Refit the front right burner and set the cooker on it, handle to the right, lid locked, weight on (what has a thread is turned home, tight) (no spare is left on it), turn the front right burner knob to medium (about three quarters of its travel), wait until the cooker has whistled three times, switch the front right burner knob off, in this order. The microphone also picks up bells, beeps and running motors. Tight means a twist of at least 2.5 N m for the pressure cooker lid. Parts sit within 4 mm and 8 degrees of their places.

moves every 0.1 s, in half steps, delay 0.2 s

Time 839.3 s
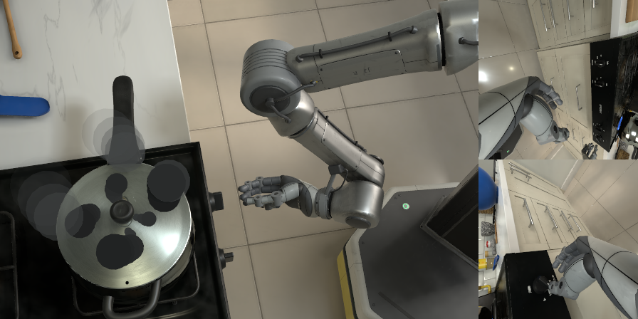C565 R518813372402500480486573567027t515529634i526573635m507572635r489544571e524736396 L614796236435500576538413532050t513482634i526416636m507416636r489457571e733746244

hold
hold
hold
hold
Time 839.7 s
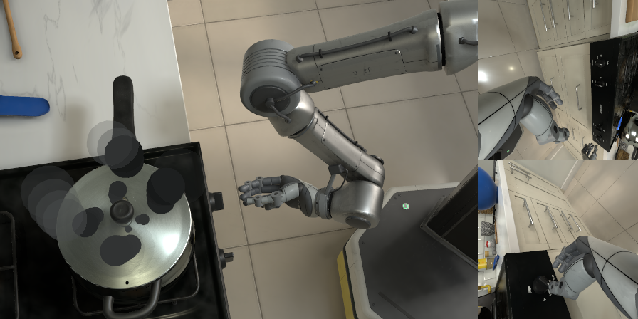C565 R518813372402500480486573567027t515529634i526573635m507572635r489544571e524736396 L614796236435500576538413532050t513482634i526416636m507416636r489457571e733746244

hold
hold
hold
hold
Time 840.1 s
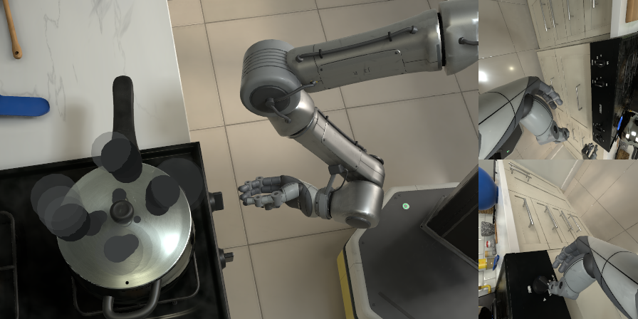C565 R518813372402500480486573567027t515529634i526573635m507572635r489544571e524736396 L614796236435500576538413532050t513482634i526416636m507416636r489457571e733746244

hold
hold
hold
hold
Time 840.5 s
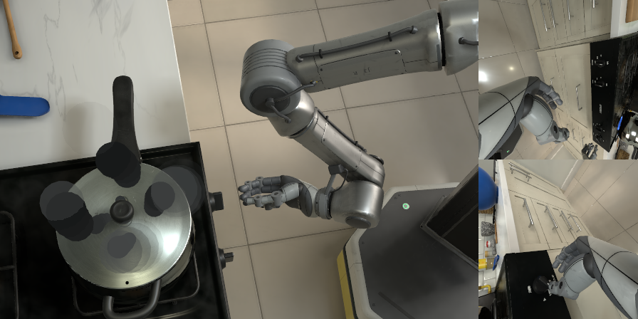C565 R518813372402500480486573567027t515529634i526573635m507572635r489544571e524736396 L614796236435500576538413532050t513482634i526416636m507416636r489457571e733746244

hold
hold
hold
hold
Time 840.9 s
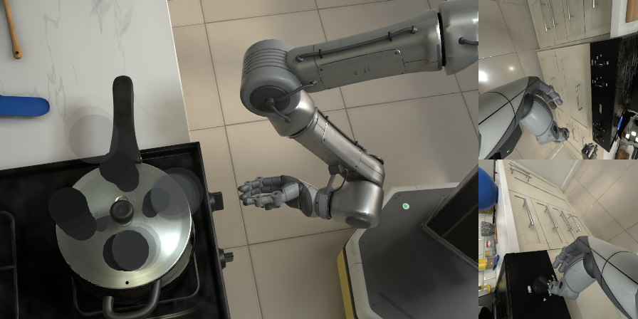C565 R518813372402500480486573567027t515529634i526573635m507572635r489544571e524736396 L614796236435500576538413532050t513482634i526416636m507416636r489457571e733746244

hold
hold
hold
hold
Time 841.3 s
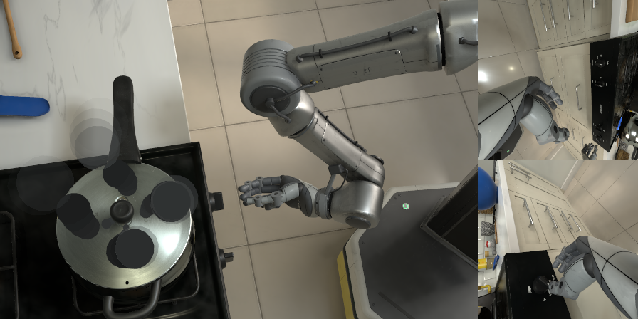C565 R518813372402500480486573567027t515529634i526573635m507572635r489544571e524736396 L614796236435500576538413532050t513482634i526416636m507416636r489457571e733746244

hold
hold
hold
hold
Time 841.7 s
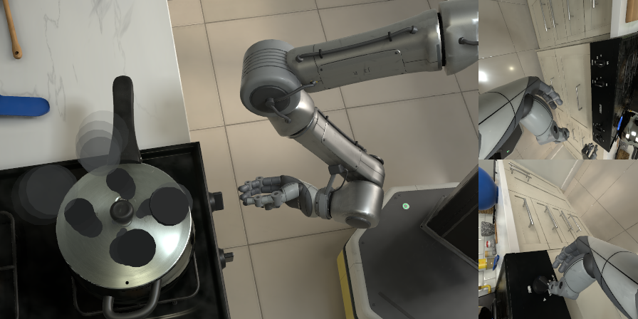C565 R518813372402500480486573567027t515529634i526573635m507572635r489544571e524736396 L614796236435500576538413532050t513482634i526416636m507416636r489457571e733746244

hold
hold
hold
hold
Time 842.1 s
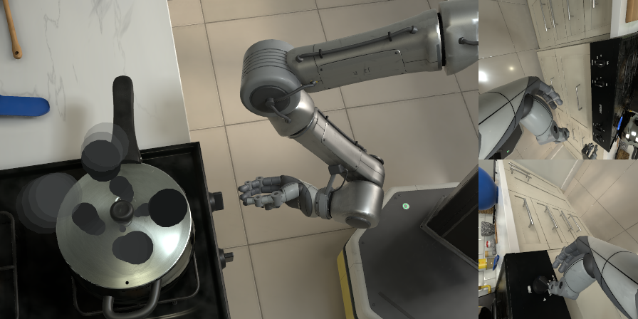C565 R518813372402500480486573567027t515529634i526573635m507572635r489544571e524736396 L614796236435500576538413532050t513482634i526416636m507416636r489457571e733746244

hold
hold
hold
hold
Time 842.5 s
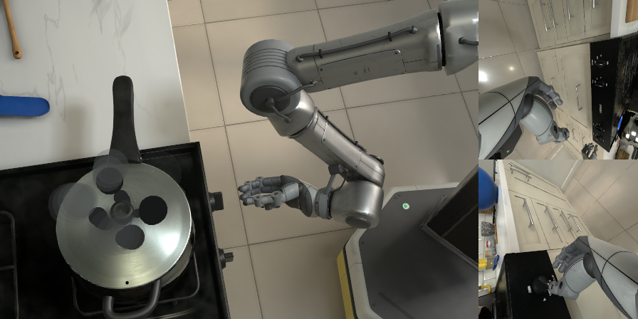C565 R518813372402500480486573567027t515529634i526573635m507572635r489544571e524736396 L614796236435500576538413532050t513482634i526416636m507416636r489457571e733746244

hold
hold
hold
hold
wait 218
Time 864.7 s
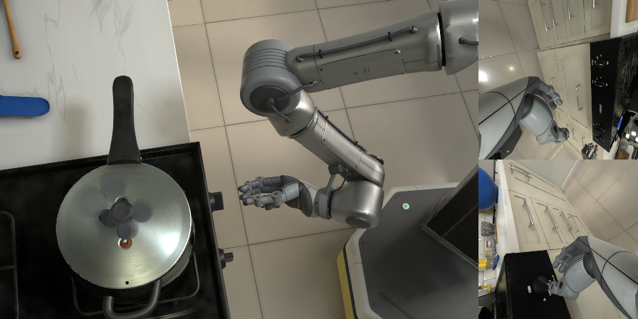C565 R518813372402500480486573567027t515529634i526573635m507572635r489544571e524736396 L614796236435500576538413532050t513482634i526416636m507416636r489457571e733746244

hold
hold
hold
hold
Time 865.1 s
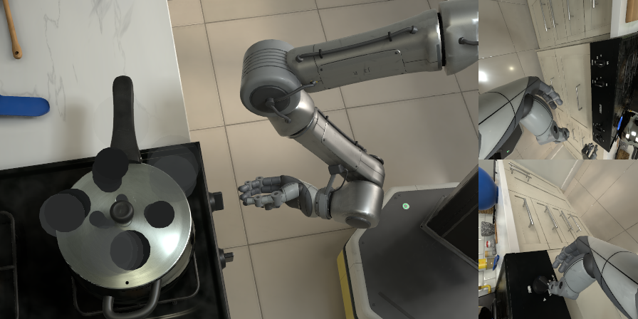C565 R518813372402500480486573567027t515529634i526573635m507572635r489544571e524736396 L614796236435500576538413532050t513482634i526416636m507416636r489457571e733746244

hold
hold
hold
hold
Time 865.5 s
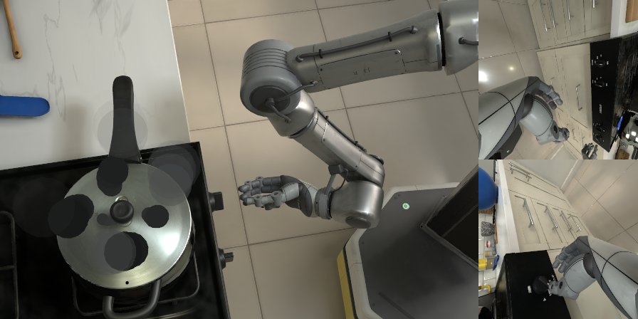C565 R518813372402500480486573567027t515529634i526573635m507572635r489544571e524736396 L614796236435500576538413532050t513482634i526416636m507416636r489457571e733746244

hold
hold
hold
hold
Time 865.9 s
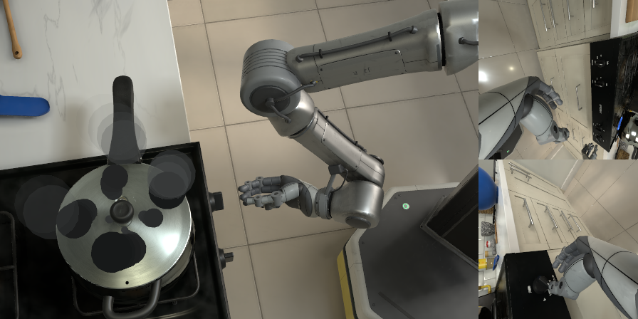C565 R518813372402500480486573567027t515529634i526573635m507572635r489544571e524736396 L614796236435500576538413532050t513482634i526416636m507416636r489457571e733746244

hold
hold
hold
hold
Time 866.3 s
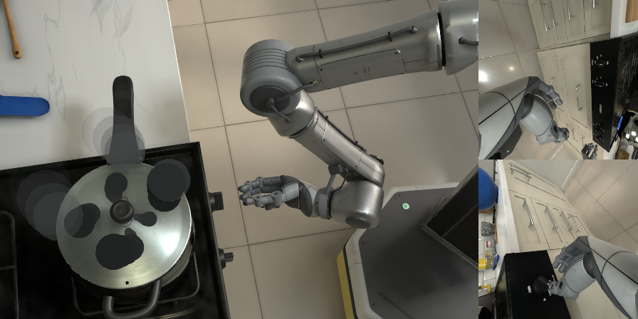C565 R518813372402500480486573567027t515529634i526573635m507572635r489544571e524736396 L614796236435500576538413532050t513482634i526416636m507416636r489457571e733746244

hold
hold
hold
hold
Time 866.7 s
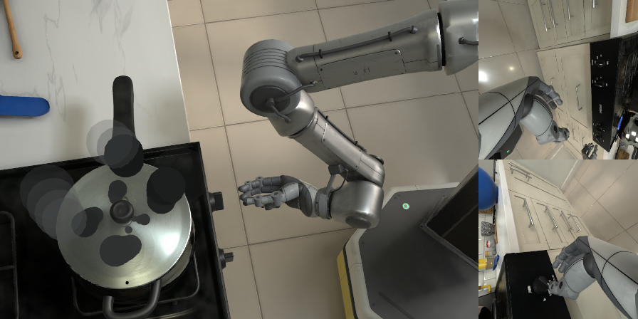C565 R518813372402500480486573567027t515529634i526573635m507572635r489544571e524736396 L614796236435500576538413532050t513482634i526416636m507416636r489457571e733746244

hold
hold
hold
hold
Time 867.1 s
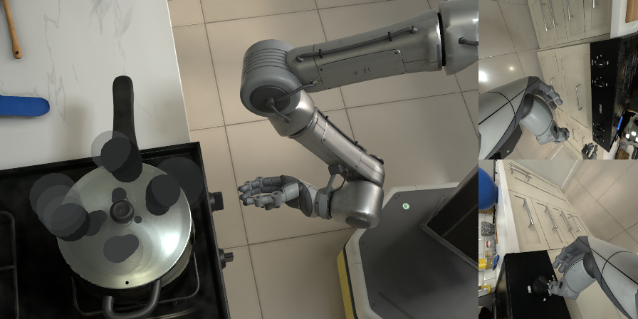C565 R518813372402500480486573567027t515529634i526573635m507572635r489544571e524736396 L614796236435500576538413532050t513482634i526416636m507416636r489457571e733746244

hold
hold
hold
hold
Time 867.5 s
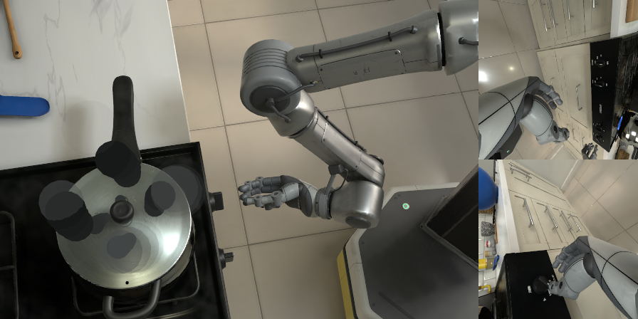C565 R518813372402500480486573567027t515529634i526573635m507572635r489544571e524736396 L614796236435500576538413532050t513482634i526416636m507416636r489457571e733746244

hold
hold
hold
hold
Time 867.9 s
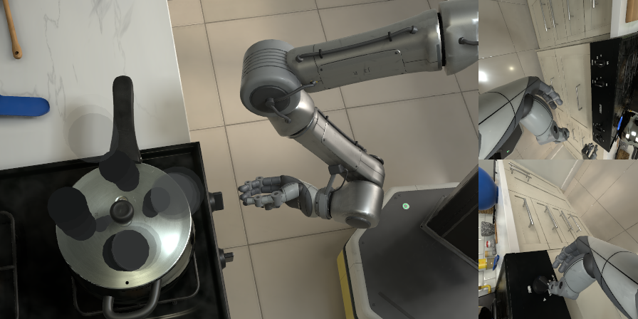C565 R518813372402500480486573567027t515529634i526573635m507572635r489544571e524736396 L614796236435500576538413532050t513482634i526416636m507416636r489457571e733746244

hold
hold
hold
hold
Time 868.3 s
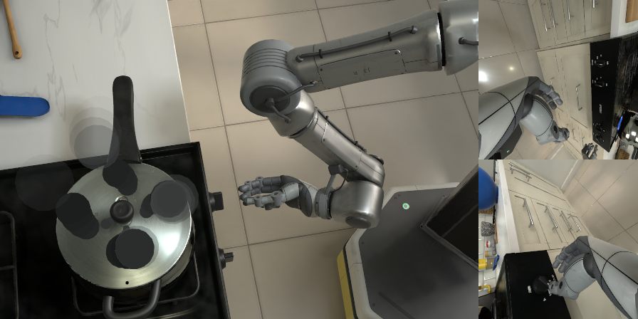C565 R518813372402500480486573567027t515529634i526573635m507572635r489544571e524736396 L614796236435500576538413532050t513482634i526416636m507416636r489457571e733746244

hold
hold
hold
hold
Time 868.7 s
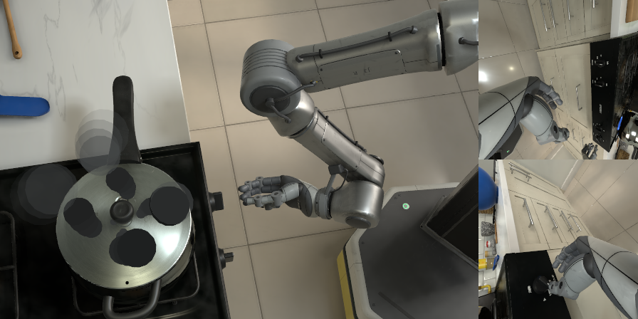C565 R518813372402500480486573567027t515529634i526573635m507572635r489544571e524736396 L614796236435500576538413532050t513482634i526416636m507416636r489457571e733746244

hold
hold
hold
hold
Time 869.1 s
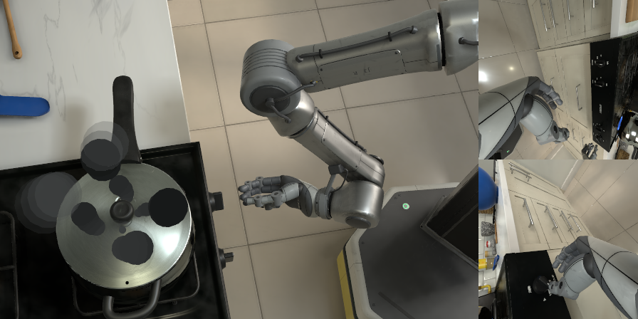C565 R518813372402500480486573567027t515529634i526573635m507572635r489544571e524736396 L614796236435500576538413532050t513482634i526416636m507416636r489457571e733746244

hold
hold
hold
hold
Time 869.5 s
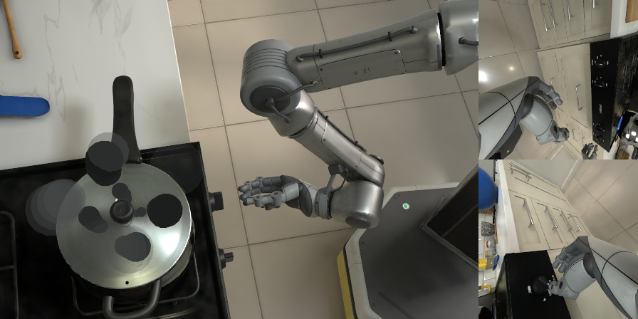C565 R518813372402500480486573567027t515529634i526573635m507572635r489544571e524736396 L614796236435500576538413532050t513482634i526416636m507416636r489457571e733746244

hold
hold
hold
hold
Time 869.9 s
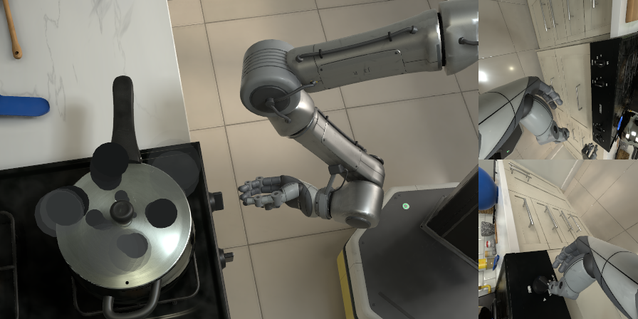C565 R518813372402500480486573567027t515529634i526573635m507572635r489544571e524736396 L614796236435500576538413532050t513482634i526416636m507416636r489457571e733746244

hold
hold
hold
hold
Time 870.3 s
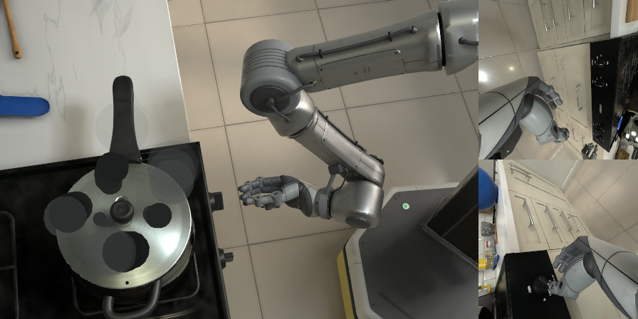C565 R518813372402500480486573567027t515529634i526573635m507572635r489544571e524736396 L614796236435500576538413532050t513482634i526416636m507416636r489457571e733746244

hold
hold
hold
hold
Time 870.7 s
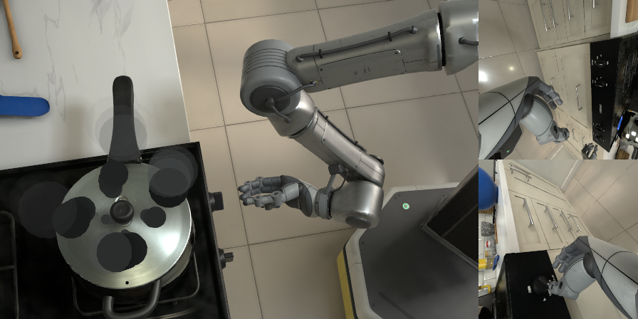C565 R518813372402500480486573567027t515529634i526573635m507572635r489544571e524736396 L614796236435500576538413532050t513482634i526416636m507416636r489457571e733746244

hold
hold
hold
hold
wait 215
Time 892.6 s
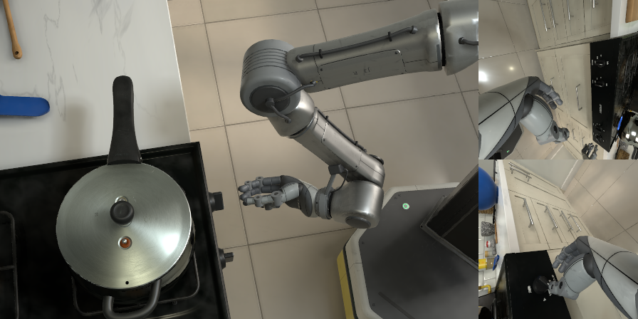C565 R518813372402500480486573567027t515529634i526573635m507572635r489544571e524736396 L614796236435500576538413532050t513482634i526416636m507416636r489457571e733746244

hold
hold
hold
hold
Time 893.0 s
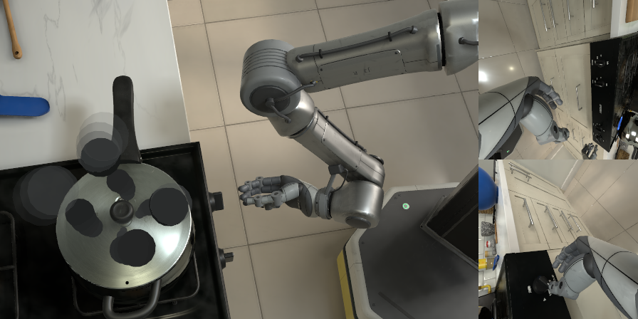C565 R518813372402500480486573567027t515529634i526573635m507572635r489544571e524736396 L614796236435500576538413532050t513482634i526416636m507416636r489457571e733746244

hold
hold
hold
hold
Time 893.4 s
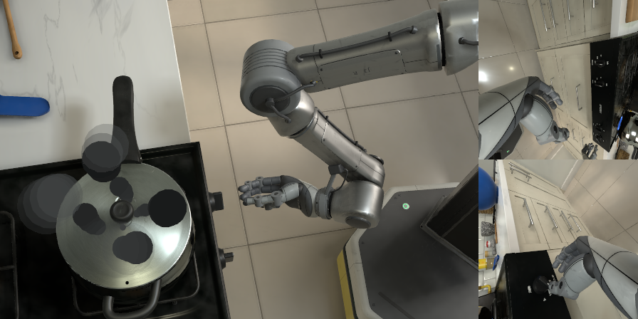C565 R518813372402500480486573567027t515529634i526573635m507572635r489544571e524736396 L614796236435500576538413532050t513482634i526416636m507416636r489457571e733746244

hold
hold
hold
hold
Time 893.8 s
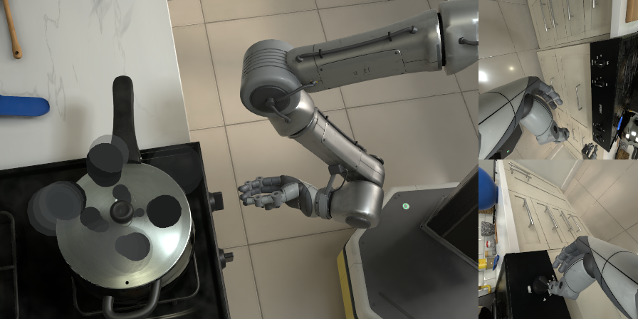C565 R518813372402500480486573567027t515529634i526573635m507572635r489544571e524736396 L614796236435500576538413532050t513482634i526416636m507416636r489457571e733746244

hold
hold
hold
hold
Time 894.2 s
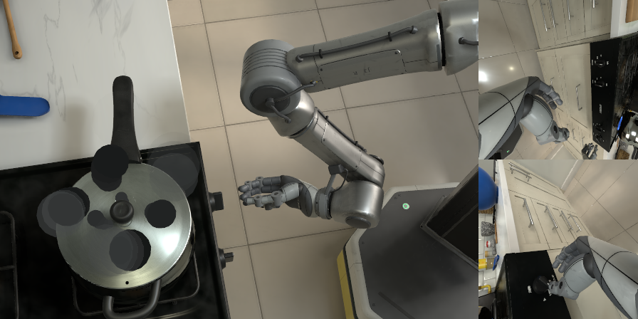C565 R518813372402500480486573567027t515529634i526573635m507572635r489544571e524736396 L614796236435500576538413532050t513482634i526416636m507416636r489457571e733746244

hold
hold
hold
hold
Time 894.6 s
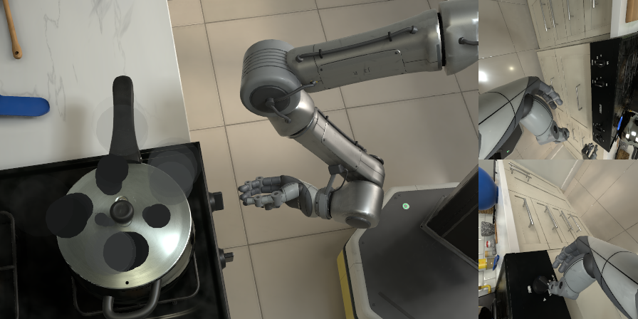C565 R518813372402500480486573567027t515529634i526573635m507572635r489544571e524736396 L614796236435500576538413532050t513482634i526416636m507416636r489457571e733746244

hold
hold
hold
hold
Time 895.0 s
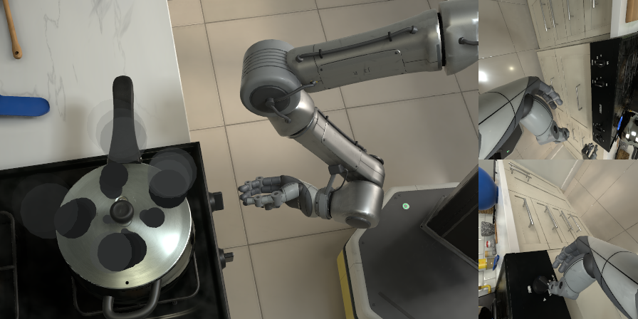C565 R518813372402500480486573567027t515529634i526573635m507572635r489544571e524736396 L614796236435500576538413532050t513482634i526416636m507416636r489457571e733746244

hold
hold
hold
hold
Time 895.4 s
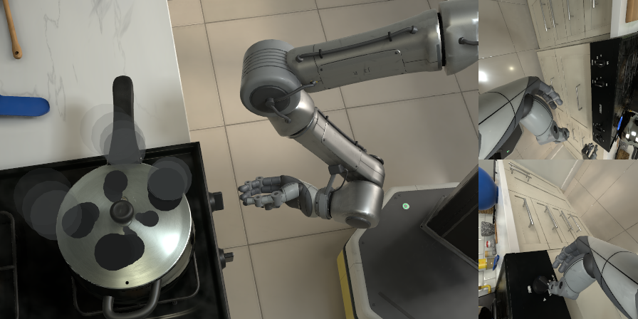C565 R518813372402500480486573567027t515529634i526573635m507572635r489544571e524736396 L614796236435500576538413532050t513482634i526416636m507416636r489457571e733746244

hold
hold
hold
hold
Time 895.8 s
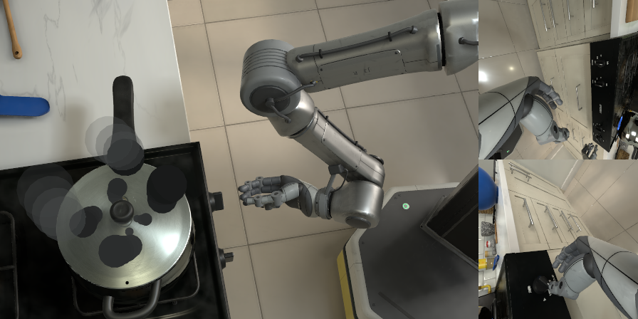C565 R518813372402500480486573567027t515529634i526573635m507572635r489544571e524736396 L614796236435500576538413532050t513482634i526416636m507416636r489457571e733746244

hold
hold
hold
hold
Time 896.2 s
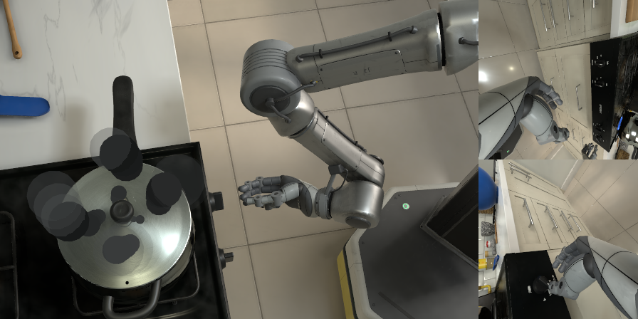C565 R518813372402500480486573567027t515529634i526573635m507572635r489544571e524736396 L614796236435500576538413532050t513482634i526416636m507416636r489457571e733746244

hold
hold
hold
hold
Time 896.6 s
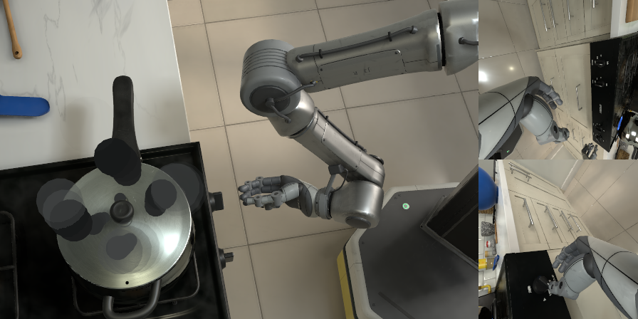C565 R518813372402500480486573567027t515529634i526573635m507572635r489544571e524736396 L614796236435500576538413532050t513482634i526416636m507416636r489457571e733746244

hold
hold
hold
hold
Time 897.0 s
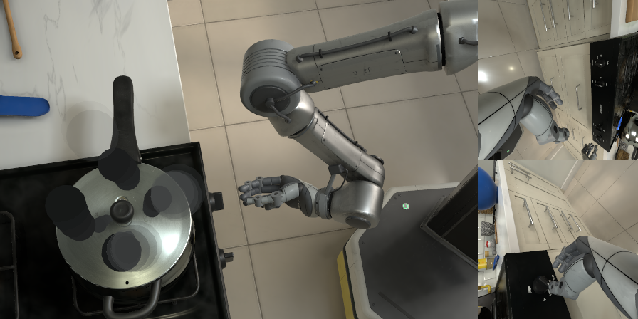C565 R518813372402500480486573567027t515529634i526573635m507572635r489544571e524736396 L614796236435500576538413532050t513482634i526416636m507416636r489457571e733746244

hold
hold
hold
hold
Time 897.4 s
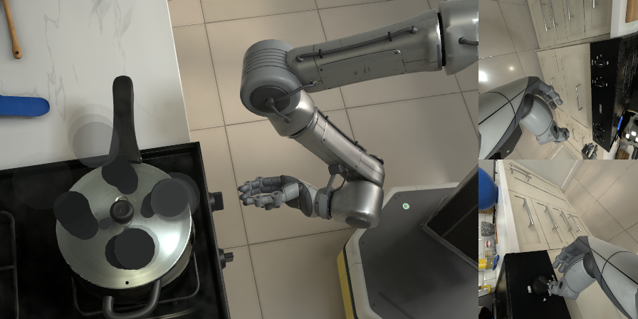C565 R518813372402500480486573567027t515529634i526573635m507572635r489544571e524736396 L614796236435500576538413532050t513482634i526416636m507416636r489457571e733746244

hold
hold
hold
hold
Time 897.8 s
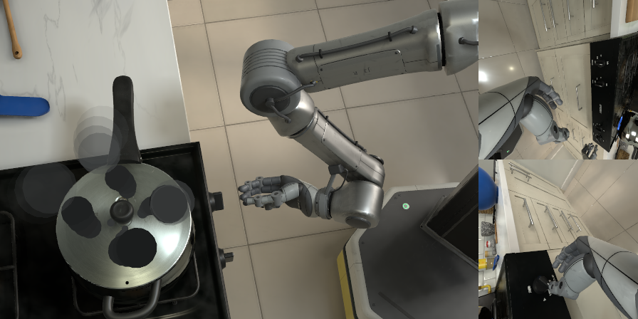C565 R518813372402500480486573567027t515529634i526573635m507572635r489544571e524736396 L614796236435500576538413532050t513482634i526416636m507416636r489457571e733746244

hold
hold
hold
hold
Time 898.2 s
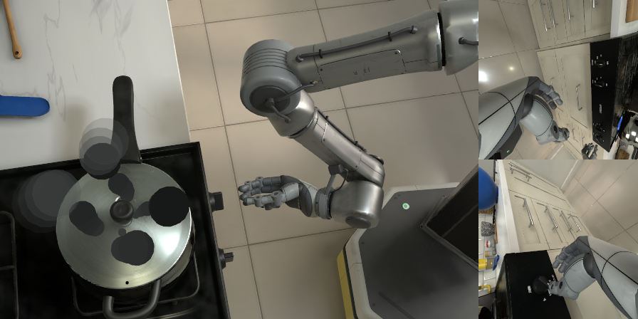C565 R518813372402500480486573567027t515529634i526573635m507572635r489544571e524736396 L614796236435500576538413532050t513482634i526416636m507416636r489457571e733746244

hold
hold
hold
hold
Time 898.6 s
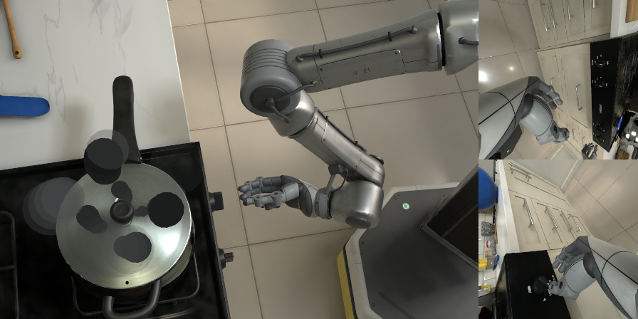C565 R518813372402500480486573567027t515529634i526573635m507572635r489544571e524736396 L614796236435500576538413532050t513482634i526416636m507416636r489457571e733746244

hold
hold
hold
hold
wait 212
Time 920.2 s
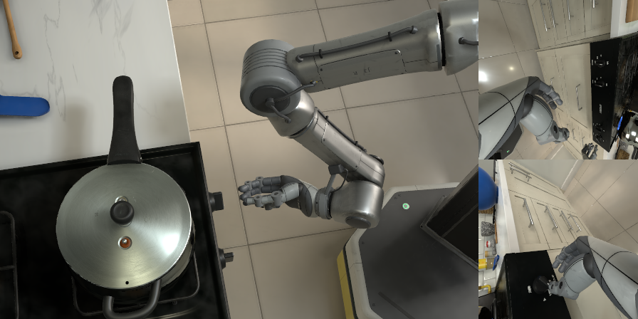C565 R518813372402500480486573567027t515529634i526573635m507572635r489544571e524736396 L614796236435500576538413532050t513482634i526416636m507416636r489457571e733746244

hold
hold
hold
hold
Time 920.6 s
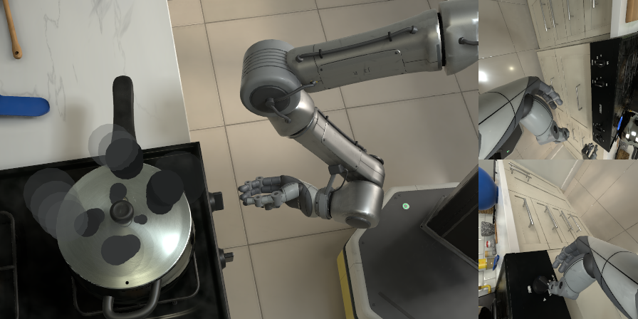C565 R518813372402500480486573567027t515529634i526573635m507572635r489544571e524736396 L614796236435500576538413532050t513482634i526416636m507416636r489457571e733746244

hold
hold
hold
hold
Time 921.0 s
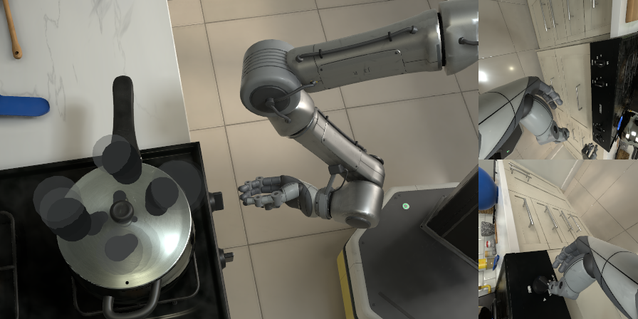C565 R518813372402500480486573567027t515529634i526573635m507572635r489544571e524736396 L614796236435500576538413532050t513482634i526416636m507416636r489457571e733746244

hold
hold
hold
hold
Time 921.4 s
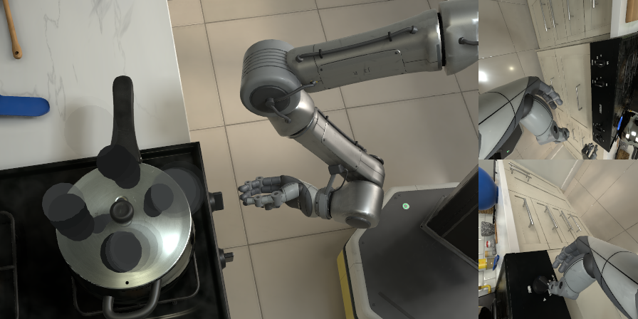C565 R518813372402500480486573567027t515529634i526573635m507572635r489544571e524736396 L614796236435500576538413532050t513482634i526416636m507416636r489457571e733746244

hold
hold
hold
hold
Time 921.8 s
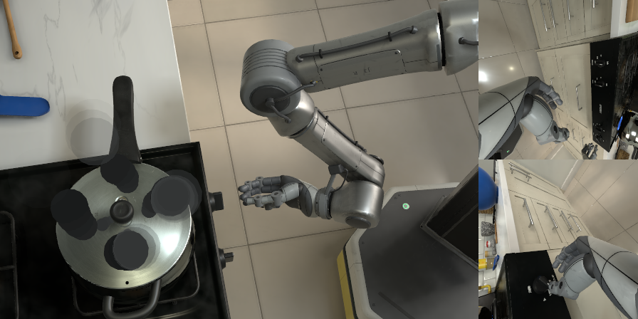C565 R518813372402500480486573567027t515529634i526573635m507572635r489544571e524736396 L614796236435500576538413532050t513482634i526416636m507416636r489457571e733746244

hold
hold
hold
hold
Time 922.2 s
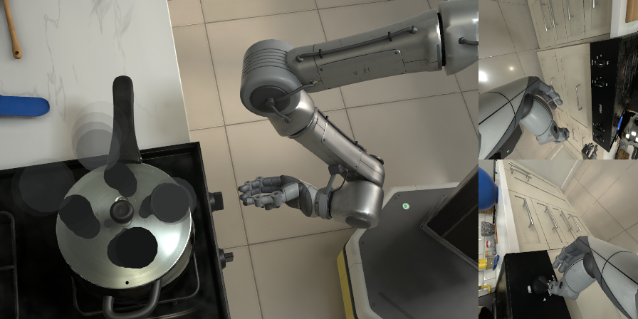C565 R518813372402500480486573567027t515529634i526573635m507572635r489544571e524736396 L614796236435500576538413532050t513482634i526416636m507416636r489457571e733746244

hold
hold
hold
hold
